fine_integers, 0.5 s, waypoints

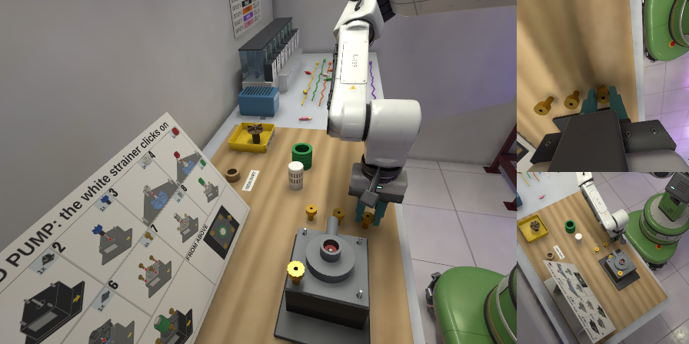R 581 42 48, 0 0 -100, -99 13 0, 25. Base. Camera 691 446 494, 23 -74 -63, -97 -21 -10
58087,4210,4842,-20699,23601,28,2479,0,0,0

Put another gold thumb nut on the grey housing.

58410,5301,9845,-27601,14959,15,1176,30,-2,0
